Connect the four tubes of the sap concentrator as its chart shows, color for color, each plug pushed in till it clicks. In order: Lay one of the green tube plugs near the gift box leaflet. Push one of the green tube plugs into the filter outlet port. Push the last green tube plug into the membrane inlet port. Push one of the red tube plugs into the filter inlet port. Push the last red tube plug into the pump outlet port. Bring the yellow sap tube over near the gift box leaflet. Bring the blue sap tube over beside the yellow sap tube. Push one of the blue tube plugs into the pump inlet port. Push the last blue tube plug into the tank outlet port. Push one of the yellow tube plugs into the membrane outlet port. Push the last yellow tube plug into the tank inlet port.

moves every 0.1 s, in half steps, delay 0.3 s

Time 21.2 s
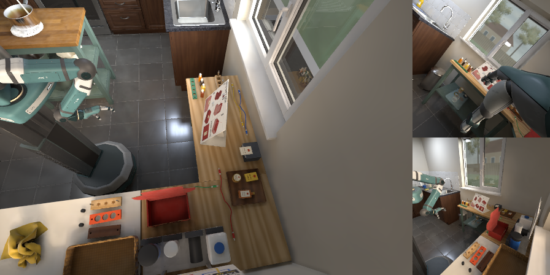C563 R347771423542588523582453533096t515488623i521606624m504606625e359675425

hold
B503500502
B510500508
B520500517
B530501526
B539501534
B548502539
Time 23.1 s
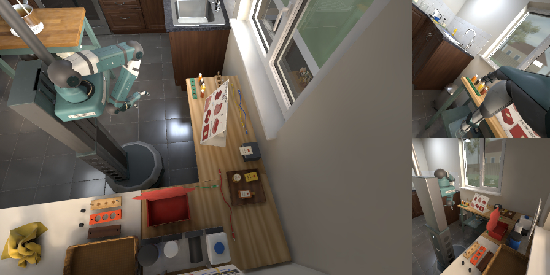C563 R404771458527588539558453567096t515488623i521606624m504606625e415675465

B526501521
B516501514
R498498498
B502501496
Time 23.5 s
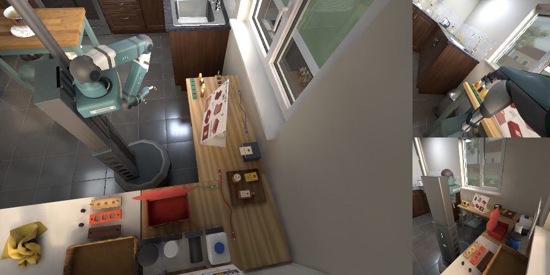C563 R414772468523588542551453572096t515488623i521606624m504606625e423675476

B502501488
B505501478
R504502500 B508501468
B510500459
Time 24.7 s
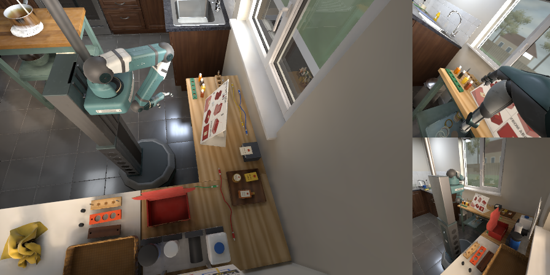C563 R444771452535588532571453552096t515488623i521606624m504606625e457675456

R500500500500500500500 B520499413
B520499413
B519499414
B518499417
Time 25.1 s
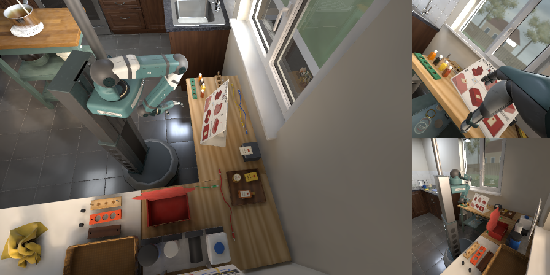C563 R462772433542588523582453533096t515488623i521606624m504606625e475675435

B518499422
B517499428
B515499434
B513499441
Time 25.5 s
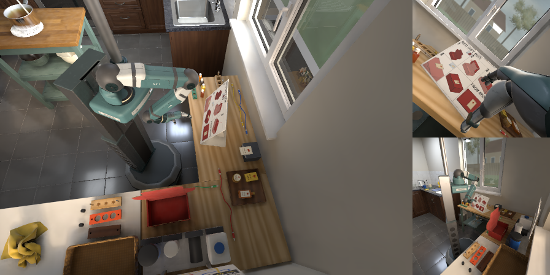C563 R475772412546588512587453513096t515488623i521606624m504606625e487675410

B512499450
B510499459
B508500469
B505500479
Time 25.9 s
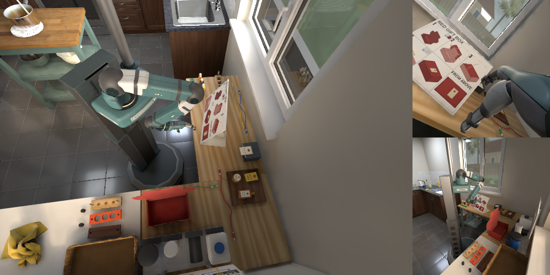C563 R481772395547588504588453498096t515488623i521606624m504606625e493675391

R499498502 B503500488
hold
R499500502
R499500502500500500500
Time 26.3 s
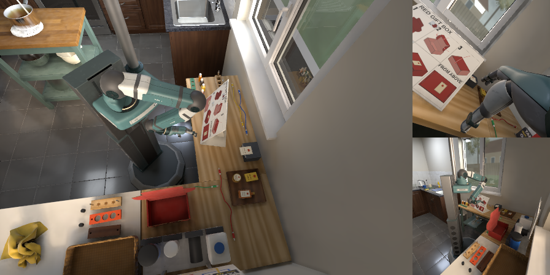C563 R482771387547588501588453492096t515488623i521606624m504606625e494675382

hold
hold
hold
Rm500499500
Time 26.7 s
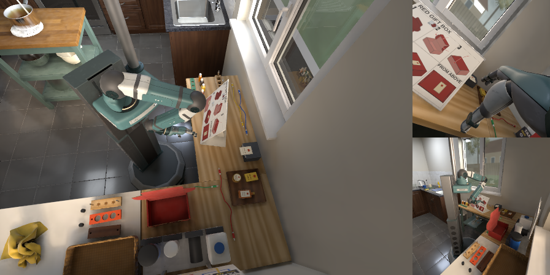C563 R482771387548588501588453492096t515488623i521606624m504606625e494675383

Ri498500500m500488501
Ri496500500m500457488
Ri495500500m501442464
Rm502457455
Ri498500500m502481466
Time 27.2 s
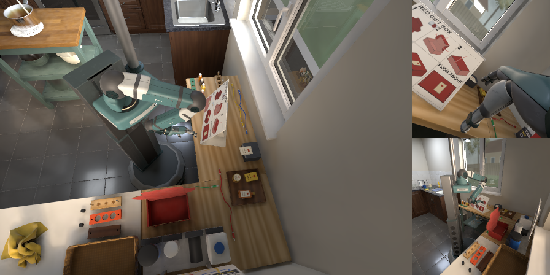C563 R482771387548588501588453492096t515488623i520606624m504598626e494675383

hold
Rm500498493
Rm500500495
R505498491501504503500t500510501i500490501
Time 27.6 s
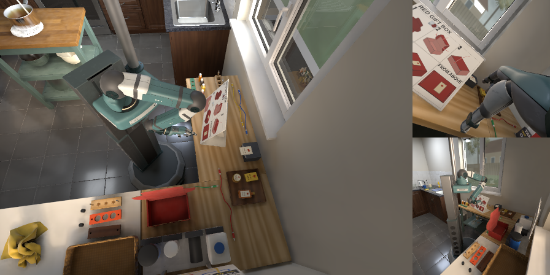C563 R482771387548588501588453492072t515488623i516605624m506544580e494675383

R516494475502510505500t500512501i500489501
R531488456504518509500t500513501i500487500
R545482436506526510500t500510496i499487490
R552480422508530511500t500511490i500486484
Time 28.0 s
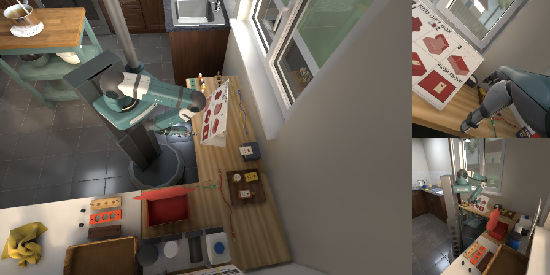C563 R483771386546589500588454490063t515493624i516599625m506544574e495672380

R557478413509530512500t501513483i501489484
R558476407511530513500t501510486i502491492
R559476405511528513500t500511491i501490497
R559476405511526513500t500510497i500495500
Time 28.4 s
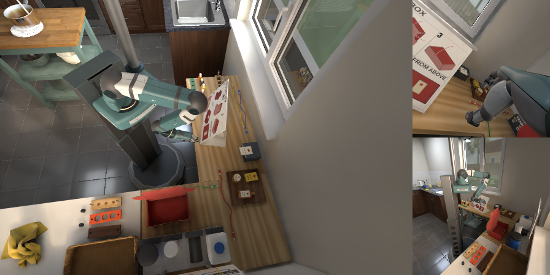C563 R493768372539592497588462471037t516509618i515580613m506544574e494654365

R559476405511524513500t500505499i500495500
R559476405511522513500i500496500
R559478405511520513500
R559478405511518513500t500502500i500498500
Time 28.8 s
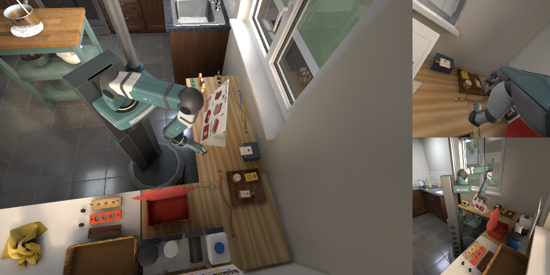C563 R506763352530595498583473451020t516522607i517570608m506544574e486634353

R559478405514518512500t501504500
R556478407514518512500t500501500i500498500
R552478410512516511500t501506498i501493497m500500498
R546480420509514509500t500501499i500498499m500499500
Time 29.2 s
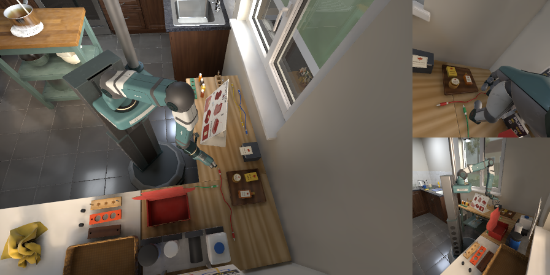C563 R519758332521598504576486437016t516524606i517567608m506544574e479623347

R538484436508510507500t501501500i500502500m500500501
R524490456506508506500t500499501
R510496478
R501500494
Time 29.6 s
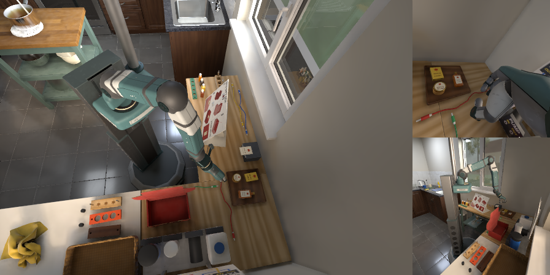C563 R530754315514598510569498428010t517528605i518563607m506543573e475620343

hold
hold
R500502500
R500508500e500508500
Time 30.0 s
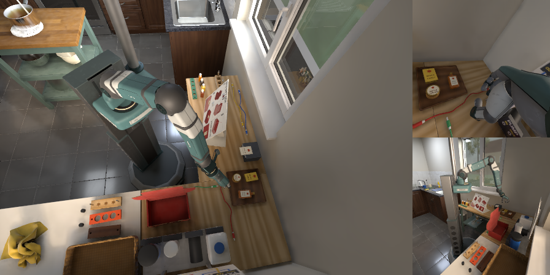C563 R532753311513598512568500426013t517527606i518566607m506544574e475621343

R500520500e500520500
R500530500e500532500
R500540500e500540500
R500548500e501548498
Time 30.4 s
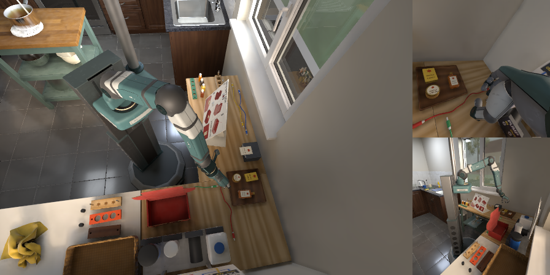C563 R532755311513598512568500426013t517527606i518566607m506544574e475623343

R500552500e504552497
R500544500e501544498
R500540500e500540500
R497540501e500540500
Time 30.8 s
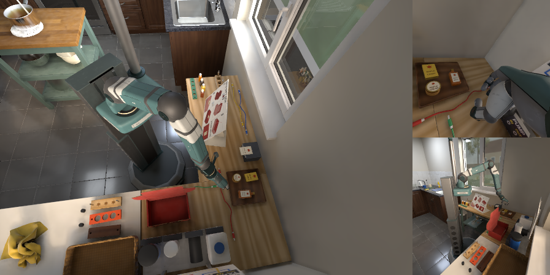C563 R532765311513598512568500426013t517527606i518566607m506544574e476633342

R499542502e500542500
R500542500e500542500
R500540500e500540500
R500536500e500538500
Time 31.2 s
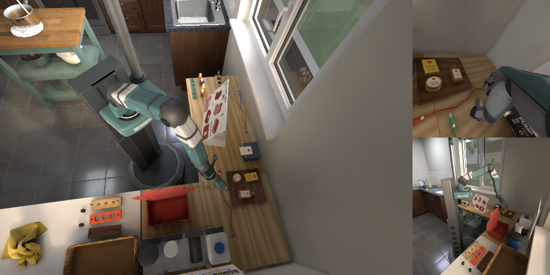C563 R532775311513598512568500426013t517527606i518566607m506544574e476642342

R500538500e500540500
R500542500e500542500
R500542500e500542500
R500540500e500540500
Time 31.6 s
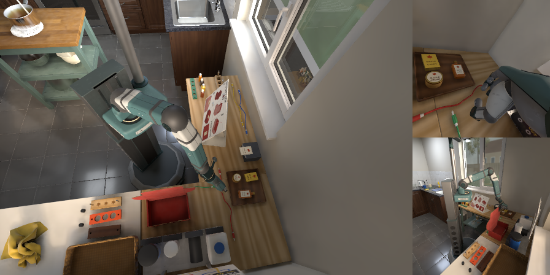C563 R532783311513598512568500426013t517527606i518566607m506544574e476651342

R498536499e500538500
R498538499e500538500
R500538500e500538500
R500538500e500540500
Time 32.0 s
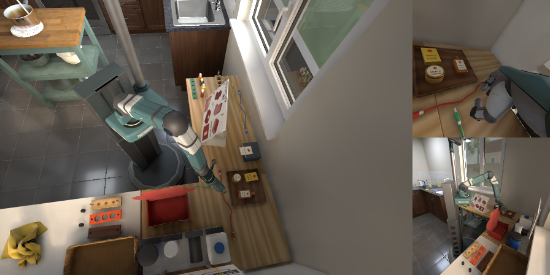C563 R532792311513598512568500426013t517527606i518566607m506544574e476659342

R500536500e499538502
R500532500e496534503
R500520500e496524503
R500508500
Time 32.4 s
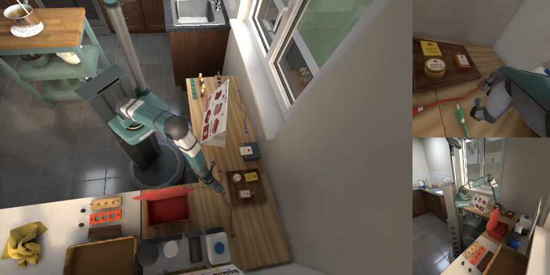C563 R532800311513598512568500426013t517527606i518566607m506544574e475668342

hold
hold
hold
hold
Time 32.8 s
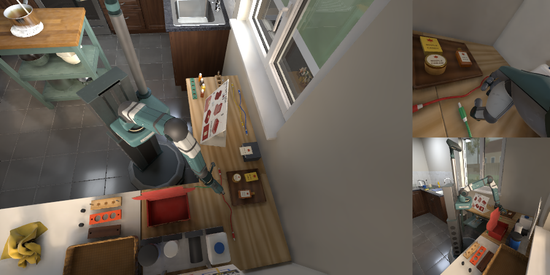C563 R532803311513598512568500426013t517527606i518566607m506544574e475671343

R496514507505516487500t500498500i500502500
R492528514513532473500
R488536518519540462500
R488540518520542459500
R487548520523540458500
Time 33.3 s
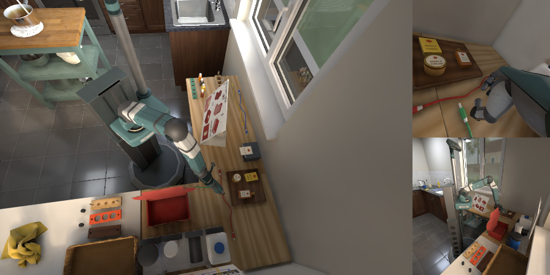C563 R532805312520597514562498421014t517526606i518567607m506544574e476674342

R489552519522536460500
R492546514515524472500
R497536505508510486500
R497520501503504495500
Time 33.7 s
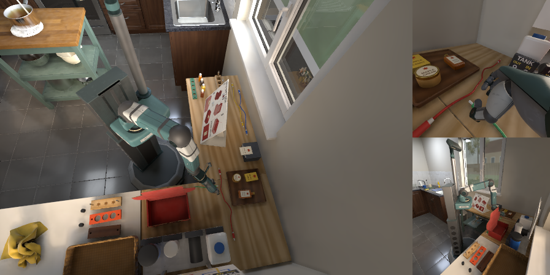C563 R531813316552583518535498406016t517525606i518568607m506544574e480687340

hold
hold
hold
R500502500
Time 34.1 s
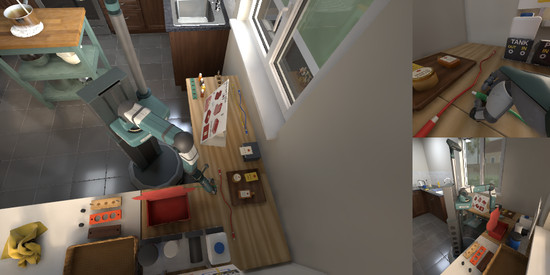C563 R530819317562576518527500404016t517525606i518568607m506544574e481694339

R500504500
R500506500
R501506498
R500506500
R500506500
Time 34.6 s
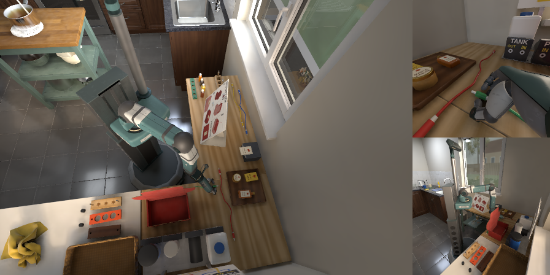C563 R530820317562577518527500404016t517525606i518568607m506544574e481694339

R500508500
R502510501
R500500500
R499498502
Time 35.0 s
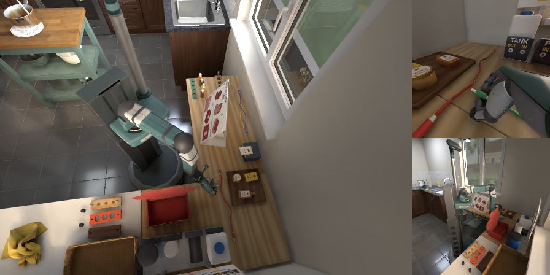C563 R530821317562577517527500404016t517525606i518568607m506544573e481695339

Rm500499502
hold
hold
R502502501m500500502
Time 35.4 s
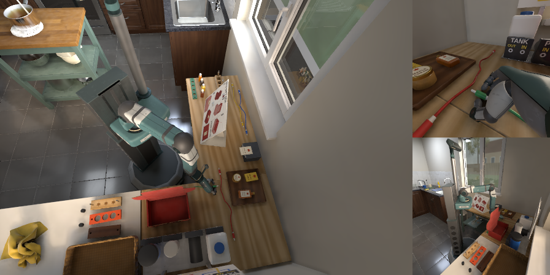C563 R530821317562577517527500404016t517525606i518568607m506544574e481695339

Rt500501500i500499500
Rt500505500i500496500m500501500
hold
Ri500496500
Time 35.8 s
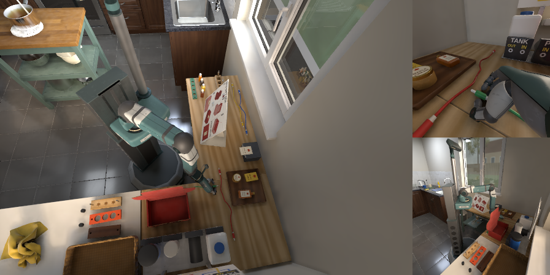C563 R530820317562577517527500404015t517525606i518568607m506543575e481695339

Rt500502500i500496500
Ri500496500
Rt500497500i501496500
Ri501495500
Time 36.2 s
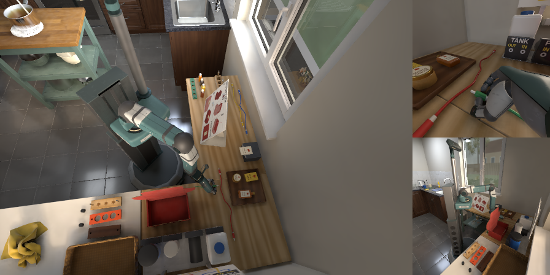C563 R530821317562577517527500404009t517530606i518564607m506544574e481695339

hold
Ri500495500
Ri500495500
Ri500495500
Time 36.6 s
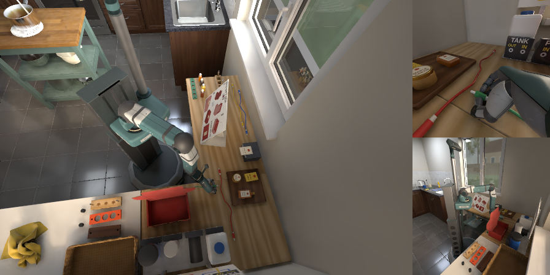C563 R530821317562577517527500404008t517528606i519559608m506544574e481695339

Ri500498500
Rt501505499i501497498m500500499
Rt501508497i501495496m500500497
Rt500505498i500497498
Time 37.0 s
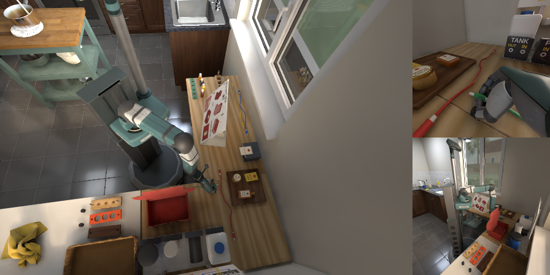C563 R530821317562577517527500404006t517527606i519554608m506544574e481695339

Ri501495497m500500497
Rt499501499m500500497
Rm500500497
Rm500500497
